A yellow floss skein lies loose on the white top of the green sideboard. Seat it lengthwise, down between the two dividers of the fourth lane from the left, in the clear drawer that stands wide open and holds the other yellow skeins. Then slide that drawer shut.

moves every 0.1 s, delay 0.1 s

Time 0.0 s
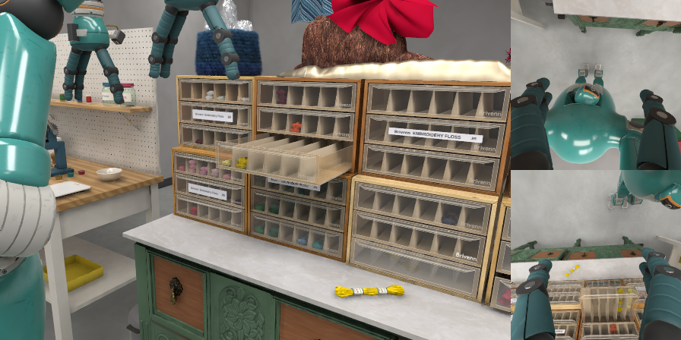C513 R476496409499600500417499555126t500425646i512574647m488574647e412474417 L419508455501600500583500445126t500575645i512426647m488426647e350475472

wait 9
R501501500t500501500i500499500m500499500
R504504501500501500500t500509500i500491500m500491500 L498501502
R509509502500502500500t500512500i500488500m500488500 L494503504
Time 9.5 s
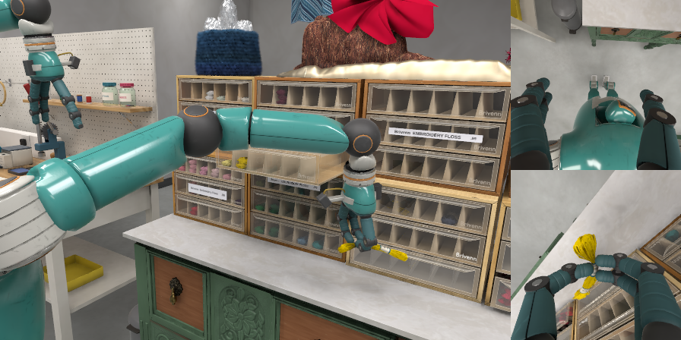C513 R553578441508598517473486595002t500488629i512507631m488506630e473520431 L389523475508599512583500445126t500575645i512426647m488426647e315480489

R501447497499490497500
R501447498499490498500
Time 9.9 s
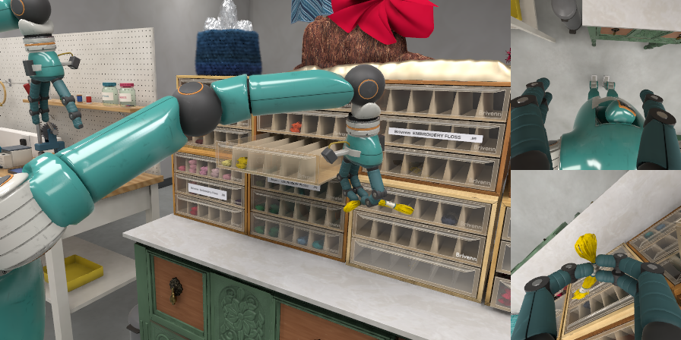C513 R553554440509598517458489590002t500488629i512508631m488506630e474511424 L389523475508599512583500445126t500575645i512426647m488426647e315480489

R500448499500491497500
R497452501499491498500
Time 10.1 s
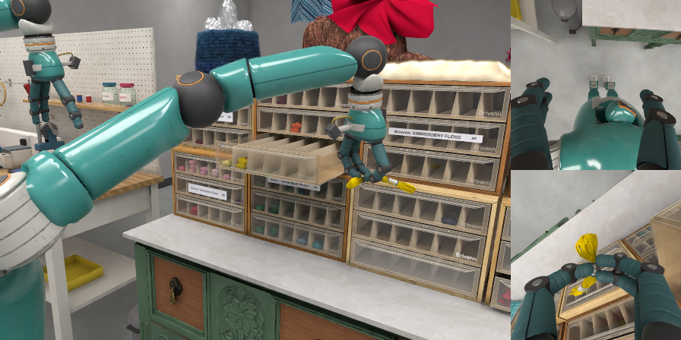C513 R553545440510598517453489588002t500488629i512508631m488506630e475508422 L390523475508599512583500445126t500575645i512426647m488426647e315480489

R493459507499490498500
R485470515500490497500
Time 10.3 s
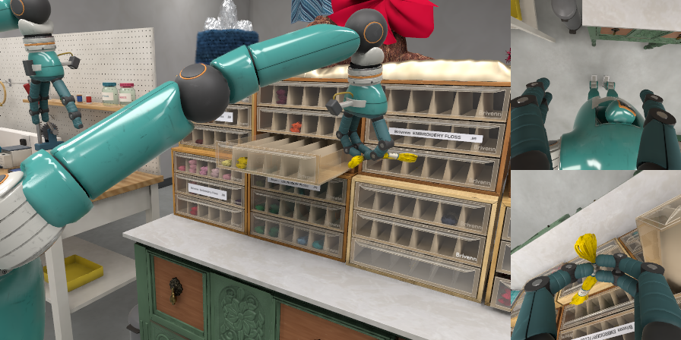C513 R552533441511598517445492583002t500488629i512508631m488506630e479504413 L389523475508599512583500445126t500575645i512426647m488426647e315480489

R477482524500490497500
R468492534500490497500
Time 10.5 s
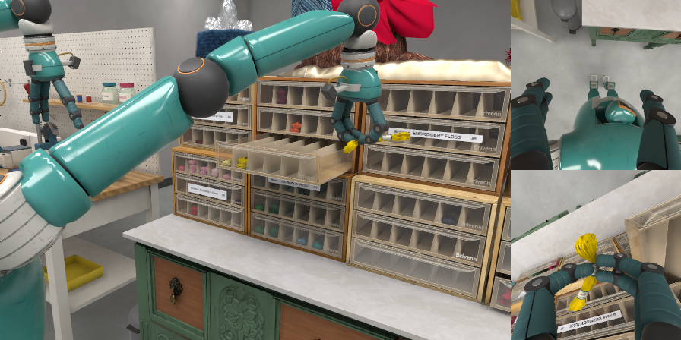C513 R549529444512598518441492580002t500488629i512508631m488506630e477503414 L390523475508599512583500445126t500575645i512426647m488426647e315480489

R464499538500490497500e460489535
R462502539499490497500e459491531
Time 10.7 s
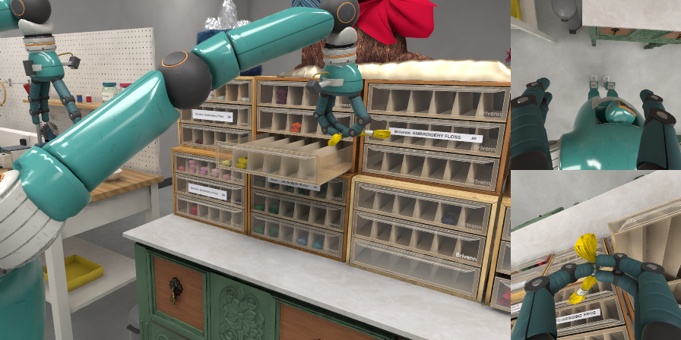C513 R541528452512597519434494575002t500488629i512508631m488506630e470501421 L389523475508599512583500445126t500575645i512426647m488426647e315480489

R463502538499490497500e463497527
R463502539499490498500e467501522
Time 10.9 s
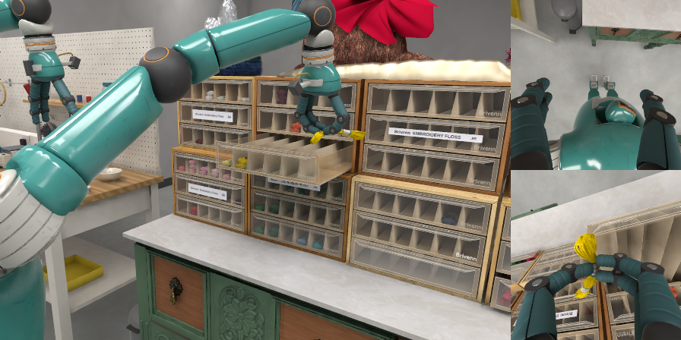C513 R531529462513597519427496569002t500488629i512508631m488506630e457499431 L389523475508599512583500445126t500575645i512426647m488426647e315480489

R464502538499490498500
R468502534499491498500
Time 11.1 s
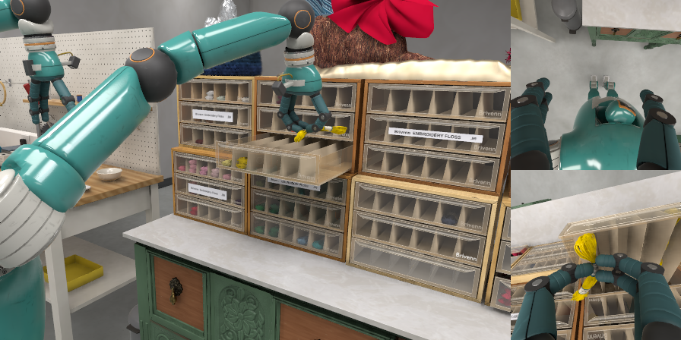C513 R523529471513597520422498563002t500488629i512508631m488506630e450499435 L389523475508599512583500445126t500575645i512426647m488426647e315480489

R474502527500493498500
R482502518500496499500
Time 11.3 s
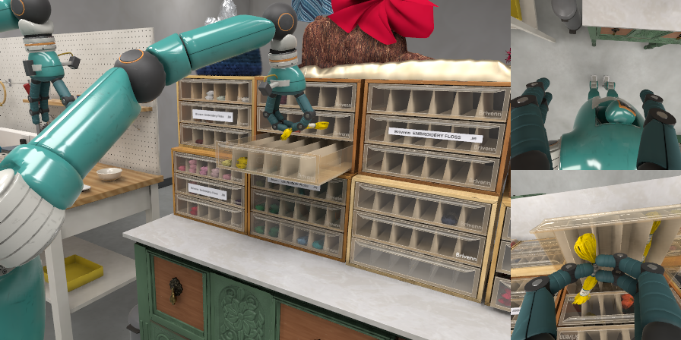C513 R518530476514597520419499559002t500488629i512508631m488506630e447499436 L389523475508599512583500445126t500575645i512426647m488426647e315480489

R490501510500497500500
R496500504
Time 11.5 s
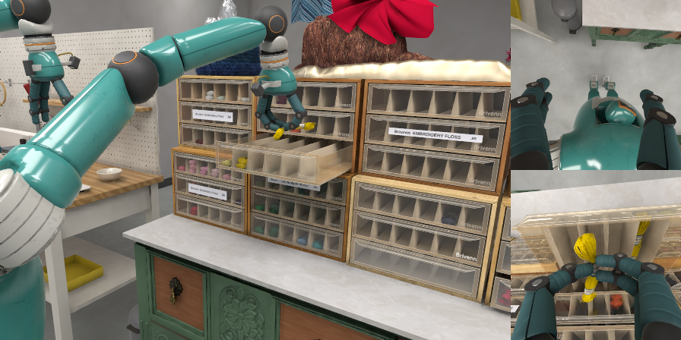C513 R515530479514597520418500557002t500488629i512508631m488506630e444500438 L389523475508599512583500445126t500575645i512426647m488426647e315480489

hold
R500500500
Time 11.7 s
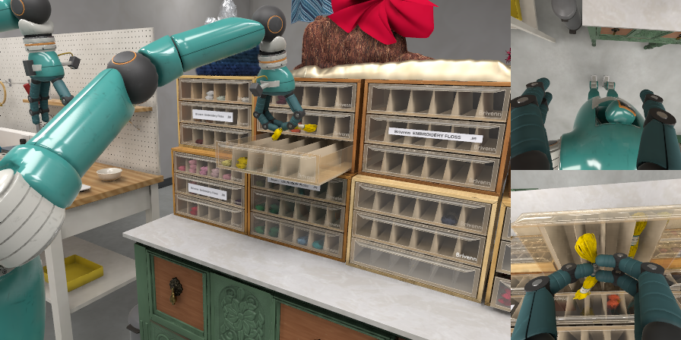C513 R514530480514597520417500556002t500488629i512508631m488506630e443500438 L389523475508599512583500445126t500575645i512426647m488426647e315480489

hold
hold
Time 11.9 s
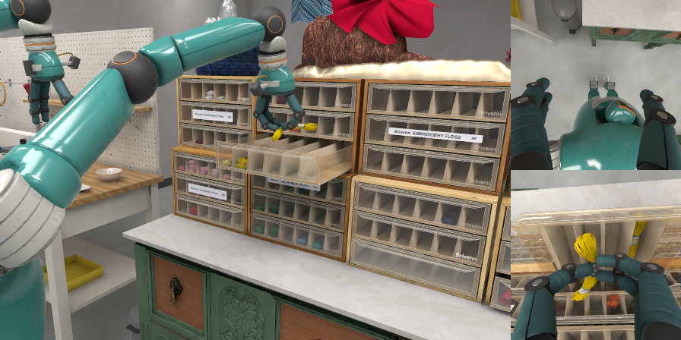C513 R514530480514597520417500556002t500488629i512508631m488506630e443500438 L389523475508599512583500445126t500575645i512426647m488426647e315480489

hold
hold
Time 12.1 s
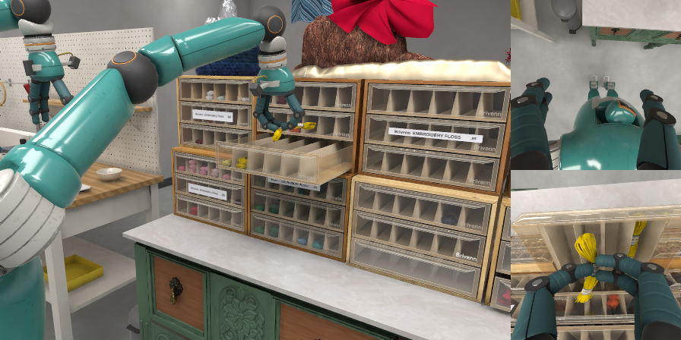C513 R514530480514597520417500556002t500488629i512508631m488506630e443500438 L389523475508599512583500445126t500575645i512426647m488426647e315480489

hold
hold
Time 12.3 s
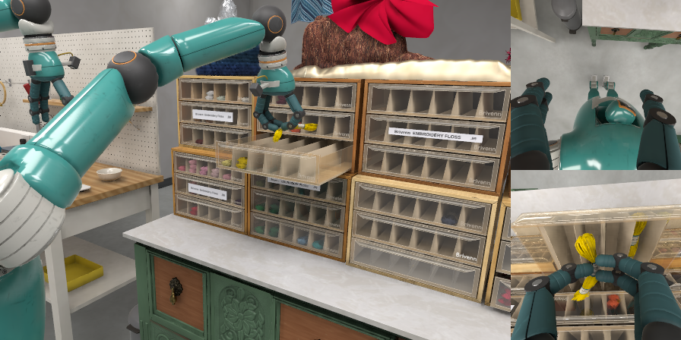C513 R514530480514597520417500556002t500488629i512508631m488506630e443500438 L389523475508599512583500445126t500575645i512426647m488426647e315480489

hold
R500501501500498500500
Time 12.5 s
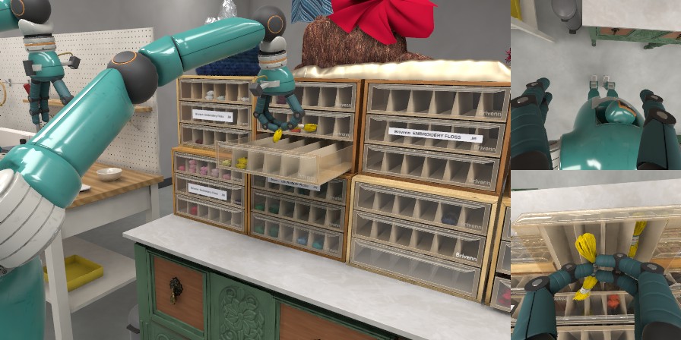C513 R514530480514597520417500556002t500488629i512508631m488506630e443500438 L389523475508599512583500445126t500575645i512426647m488426647e315480489

R501502502500496500500
R502504503499492500500
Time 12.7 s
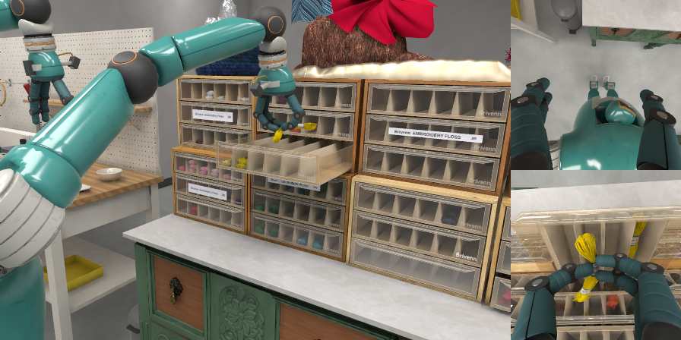C513 R514530480513597521416500555002t500488629i512508631m488506630e443500438 L389523475508599512583500445126t500575645i512426647m488426647e315480489

R502505503498489500500
R502507504498487501500
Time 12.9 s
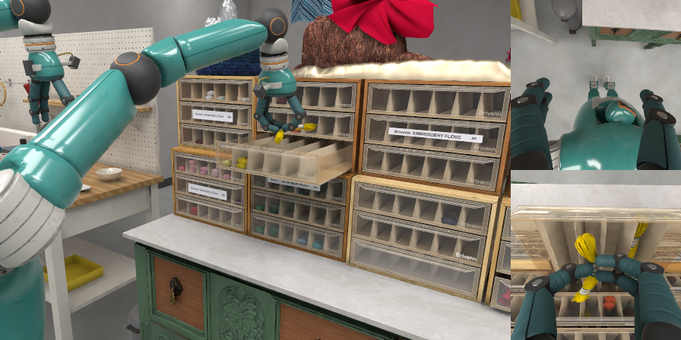C513 R515532481511597520412500547002t500488629i512508631m488506630e446501438 L389523475508599512583500445126t500575645i512426647m488426647e315480489

R503509505498487501500
R504511505498490501500
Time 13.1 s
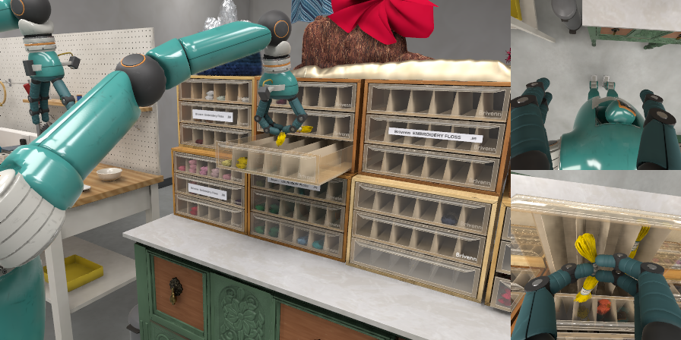C513 R515533482509598520408500540002t500488629i512508631m488506630e447501438 L389523475508599512583500445126t500575645i512426647m488426647e315480489

R503511505498493501500
R503511505
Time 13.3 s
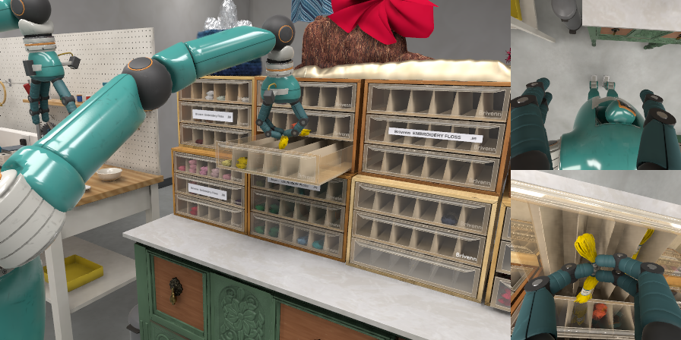C513 R516536483506598519405500532002t500488629i512508631m488506630e451503437 L390523475508599512583500445126t500575645i512426647m488426647e315480489

R503509504498499500500
R502507503
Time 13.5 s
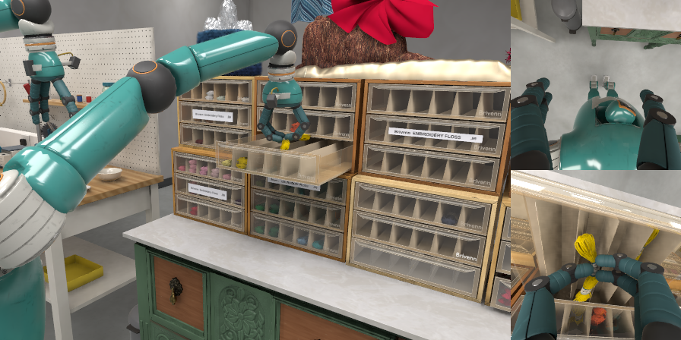C513 R517538484506598518405500532002t500488629i512508631m488506630e452504437 L390523475508599512583500445126t500575645i512426647m488426647e315480489

R502504502
R501502501
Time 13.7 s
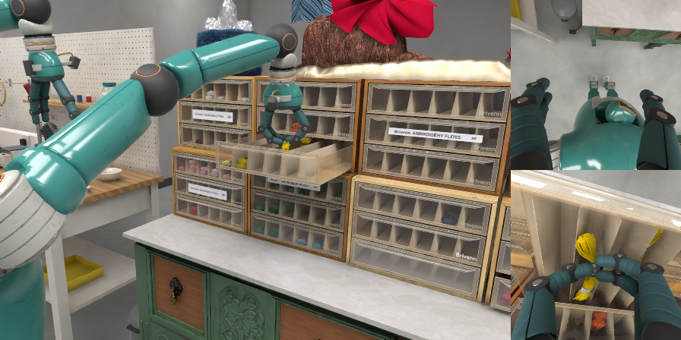C513 R517539484506598517405501531002t500488629i512508631m488506630e453505438 L390523475508599512583500445126t500575645i512426647m488426647e315480489

R500501500
hold
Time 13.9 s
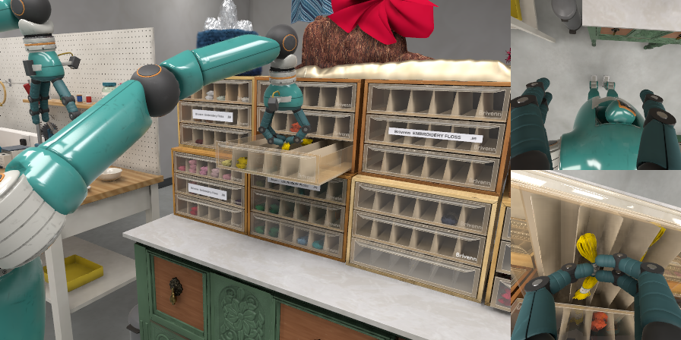C513 R517539484506598517405500531002t500488629i512508631m488506630e453506438 L389523475508599512583500445126t500575645i512426647m488426647e315480489

hold
hold
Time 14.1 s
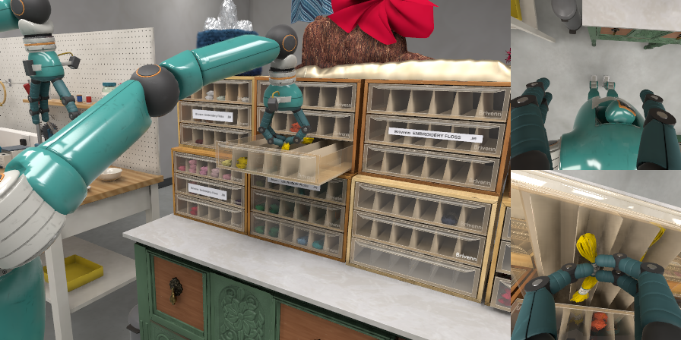C513 R517539484506598517405500531002t500488629i512508631m488506630e453506438 L389523475508599512583500445126t500575645i512426647m488426647e315480489

Rt500496501i500504500m500505501
Rt500488502i500514500m500515501
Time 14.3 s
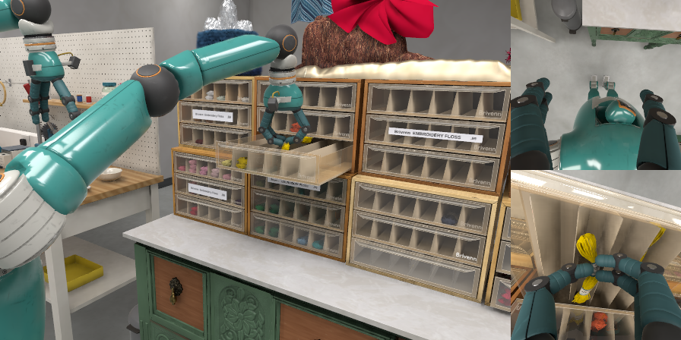C513 R517539484506598517405500531002t500488629i512508631m488507630e453506438 L389523475508599512583500445126t500575645i512426647m488426647e315480489

Rt500483500i500519500m500521500
Rt500485499i500518499m500518499
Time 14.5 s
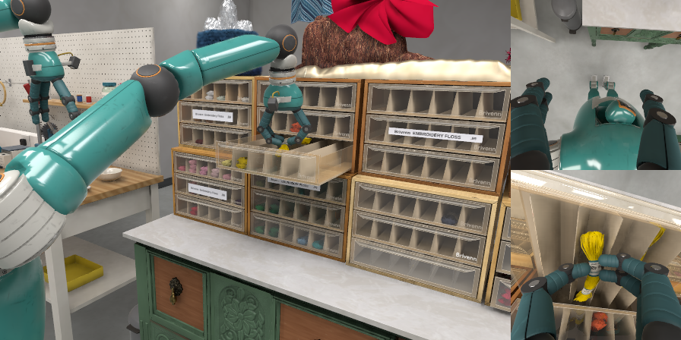C513 R517539484506598517405500531022t500479631i512518631m488518631e453506438 L389523475508599512583500445126t500575645i512426647m488426647e315480489

hold
Rt500496500
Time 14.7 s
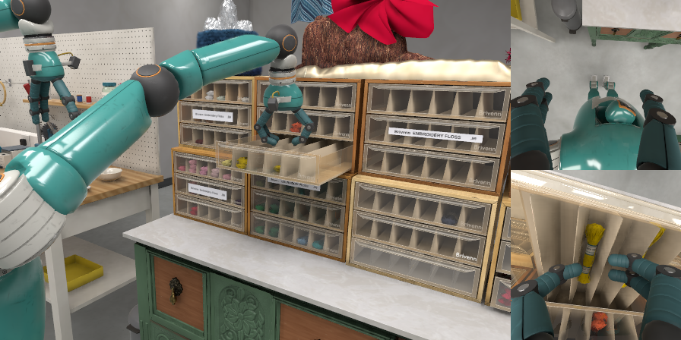C513 R517539484506598517405500531039t500471630i512527631m488527630e453506438 L389523475508599512583500445126t500575645i512426647m488426647e315480489

R500499500
R500498500t500499500i500501500
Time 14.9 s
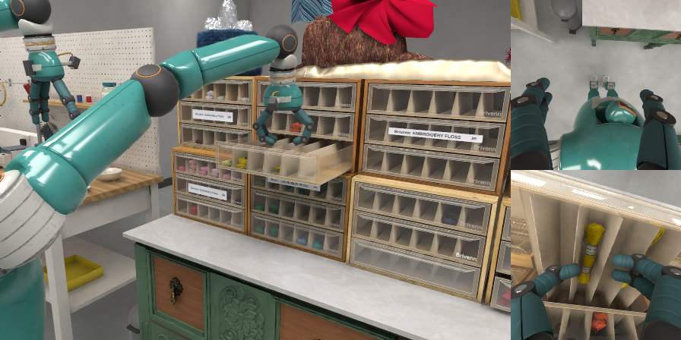C513 R517539484506598517405501531043t500470630i512529630m488529630e453506438 L389523475508599512583500445126t500575645i512426647m488426647e315480489

R500497500
R500496500
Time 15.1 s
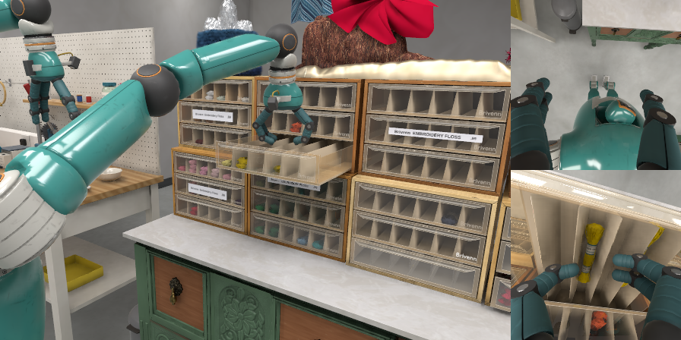C513 R517539485506598517405501531043t500469630i512529630m488529630e453506438 L389523475508599512583500445126t500575645i512426647m488426647e315480489

hold
hold
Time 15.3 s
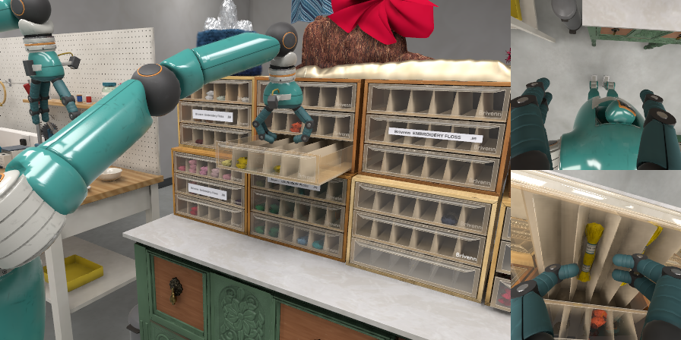C513 R517538484506598517405500531043t500469629i512529630m488529630e454505437 L389523475508599512583500445126t500575645i512426647m488426647e315480489

hold
R500496499501501500500
R499492497502502499500
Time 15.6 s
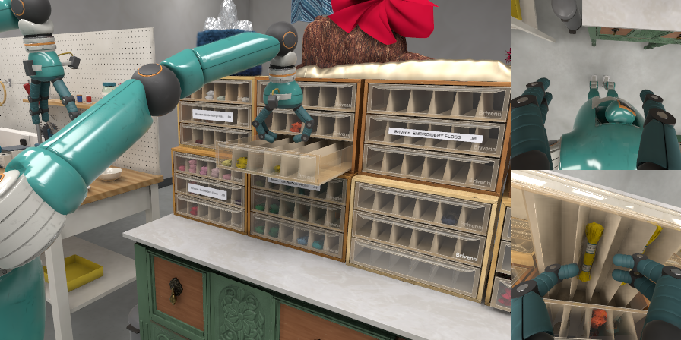C513 R517538484506598517405500532043t500469629i512529630m488529630e454505437 L389523475508599512583500445126t500575645i512426647m488426647e315480489

R496488491505503498500
R493487485507504497500
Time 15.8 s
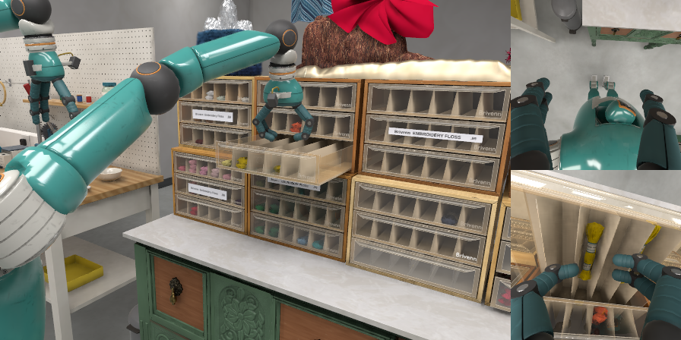C513 R517536484507598519406501533043t500469629i512529630m488529630e449503437 L390523475508599512583500445126t500575645i512426647m488426647e315480489

R491488477509505495500
R490492472510506495500e453483501
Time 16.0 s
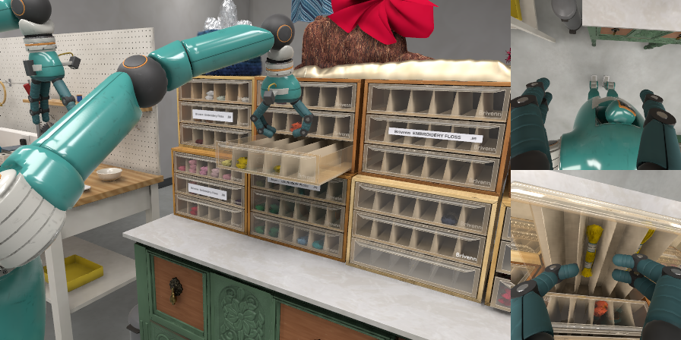C513 R515533480511596525407501537043t500469629i512529630m488529630e440499438 L389523475508599512583500445126t500575645i512426647m488426647e315480489

R488497466511507494500e454482498
R487502460512508494500e455486497
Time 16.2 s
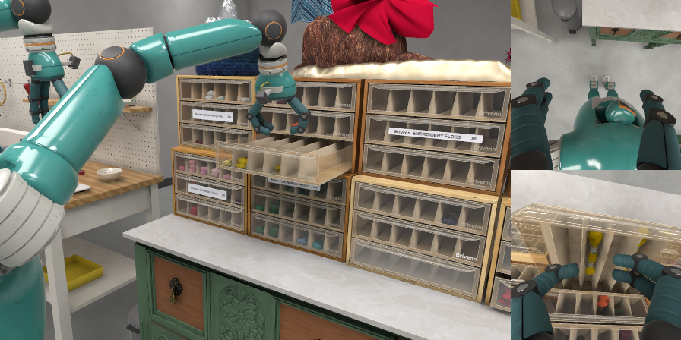C513 R513531473517593533409502541043t500469629i512529630m488529630e430495438 L389523475508599512583500445126t500575645i512426647m488426647e315480489

R488509461512508495500
R492516465511507495500
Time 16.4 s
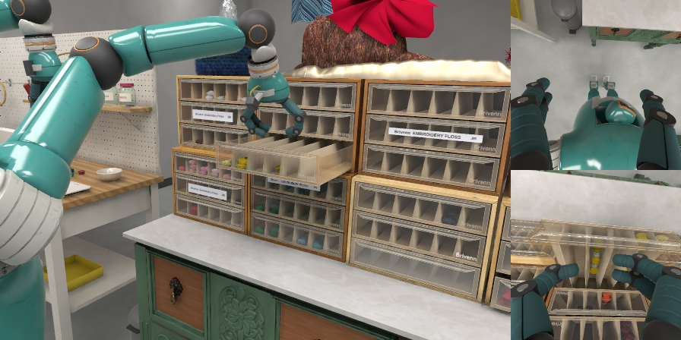C513 R510532465523588541412502547043t500469629i512529630m488529630e422493437 L389523475508599512583500445126t500575645i512426647m488426647e315480489

R496524472510507495500
R500532480508506496500
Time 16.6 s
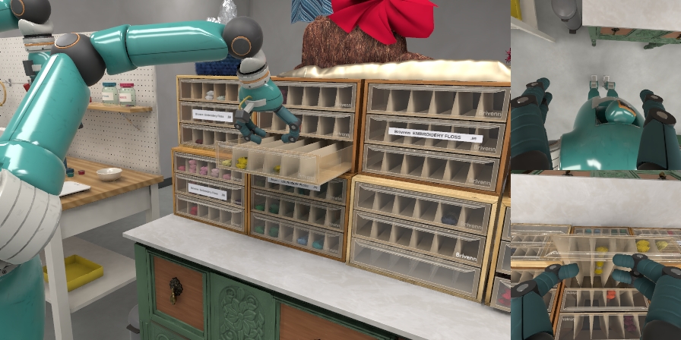C513 R509536458529583547414501551043t500469629i512529630m488529630e417493437 L389523475508599512583500445126t500575645i512426647m488426647e315480489

R504532489506504497500
R507527497505503498500
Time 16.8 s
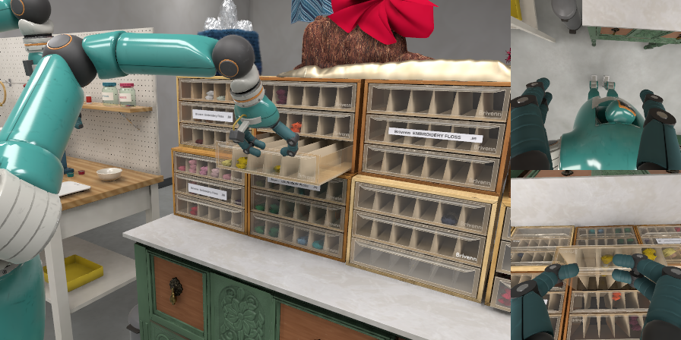C513 R509541455533580550416501554043t500469629i512529630m488529630e416493438 L389523475508599512583500445126t500575645i512426647m488426647e315480489

R509519504503503499500
R510511509
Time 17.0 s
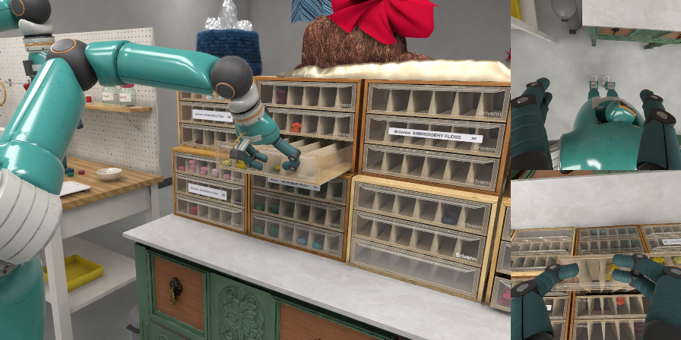C513 R511548454536577552418500557043t500469629i512529630m488529630e418496440 L390523475508599512583500445126t500575645i512426647m488426647e315480489

R511505514e508504503
R512503517e509503502
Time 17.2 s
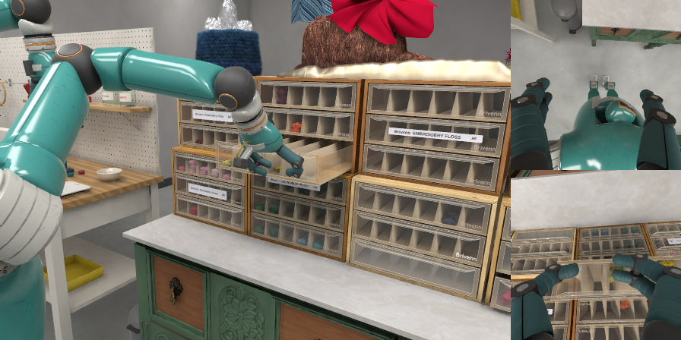C513 R513550457536577552418500557043t500469629i512529630m488529630e420497441 L389523475508599512583500445126t500575645i512426647m488426647e315480489

R513502520
R515501523
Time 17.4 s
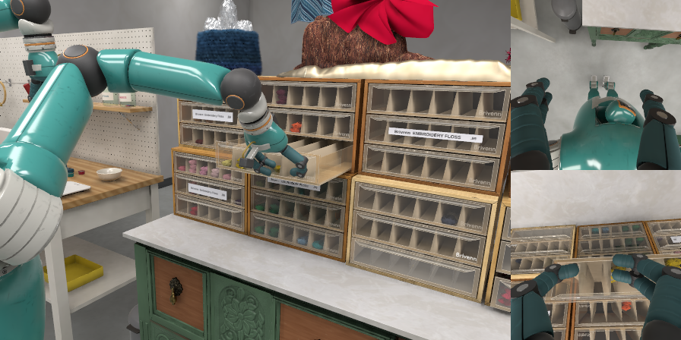C513 R516550460536577552418500557043t500469629i512529630m488529630e422498441 L389523475508599512583500445126t500575645i512426647m488426647e315480489

R518501526m500501501
R521501529
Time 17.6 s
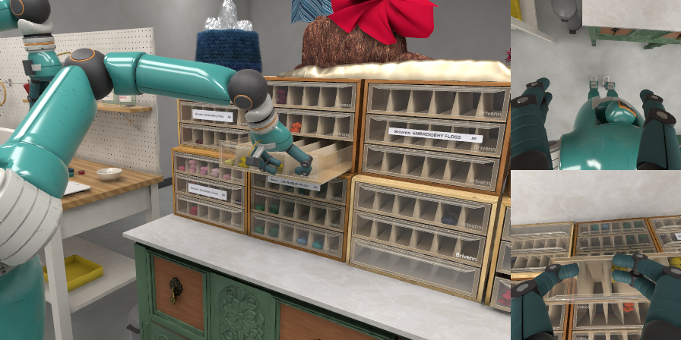C513 R519550464536577552418500557043t500469629i512529630m488528630e423499442 L389523475508599512583500445126t500575645i512426647m488426647e315480489

R522500531501500499500
R522500531
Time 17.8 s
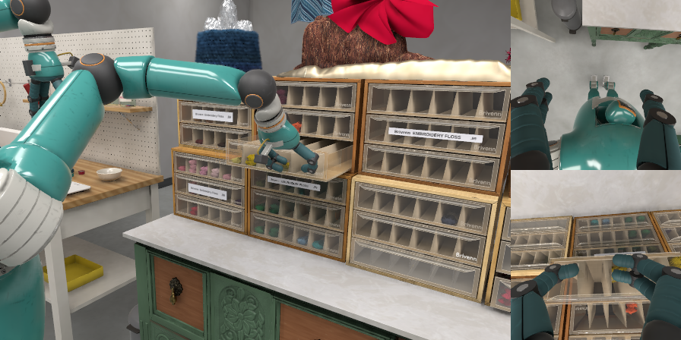C513 R524551472536577552418500557043t500469629i512529630m488529630e429503444 L389523475508599512583500445126t500575645i512426647m488426647e315480489

R521500530m500501501
R520500529
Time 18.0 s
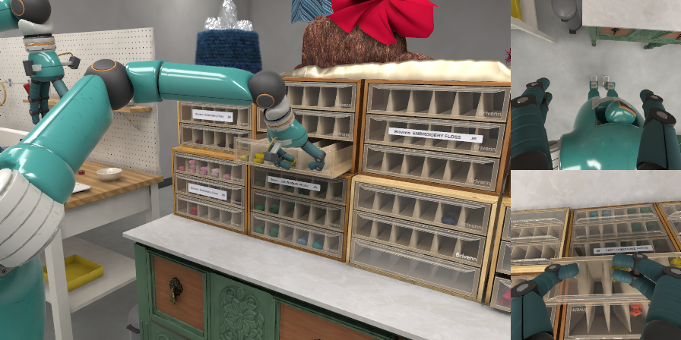C513 R529551479536577553418500557043t500469629i512529630m488529630e434505444 L389523475508599512583500445126t500575645i512426647m488426647e315480489

R519500528m500501501
R517500525
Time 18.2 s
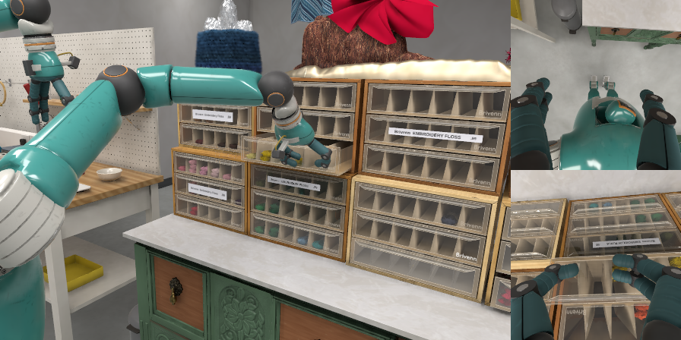C513 R533551485536577552418500557043t500469629i512529630m488529630e439508445 L389523475508599512583500445126t500575645i512426647m488426647e315480489

R514500521
R511500515m500502501
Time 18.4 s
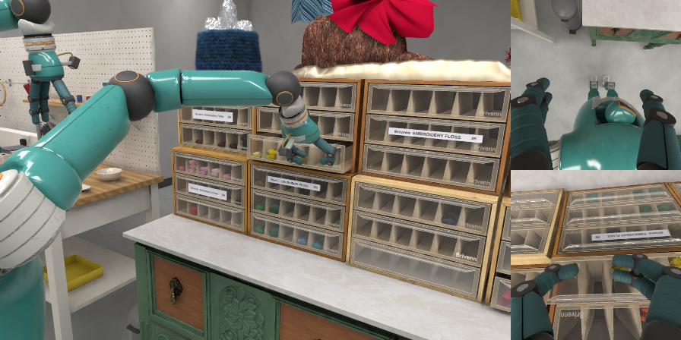C513 R537551490536577552418500557043t500469629i512529630m488529630e443510444 L389523475508599512583500445126t500575645i512426647m488426647e315480489

R508500510
R505500507
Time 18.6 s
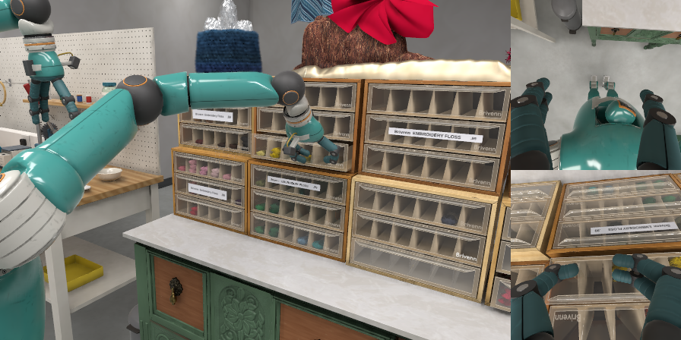C513 R539551493536577553418500557044t500469629i512529630m488530631e446511444 L389523475508599512583500445126t500575645i512426647m488426647e315480489

R503500504m500501501
R501500502
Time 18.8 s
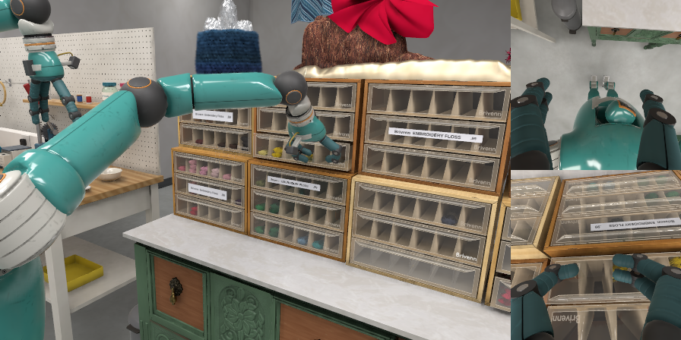C513 R540551494536577553418500557044t500469629i512529630m488530631e446512444 L389523475508599512583500445126t500575645i512426647m488426647e315480489

hold
hold
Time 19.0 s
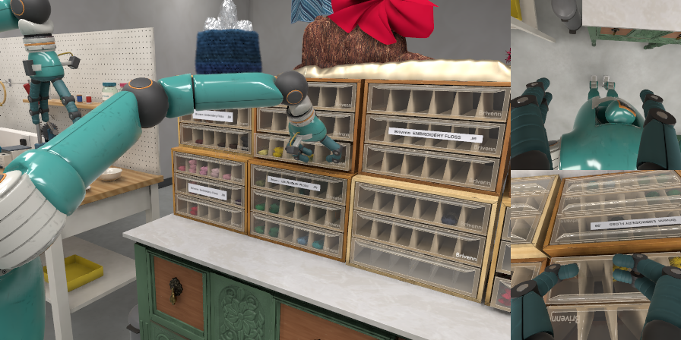C513 R540551494537577553418500557044t500469629i512529630m488530631e446512444 L389523475508599512583500445126t500575645i512426647m488426647e315480489

hold
R501501502
R501501503
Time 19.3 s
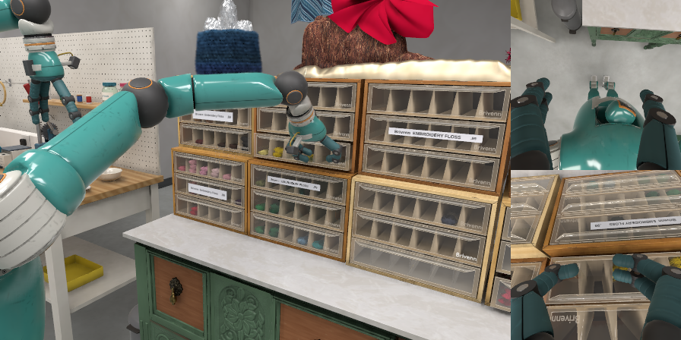C513 R540551494537577553418500557044t500469629i512529630m488530631e446512444 L389523475508599512583500445126t500575645i512426647m488426647e315480489

R502501503m500501501
R502500503
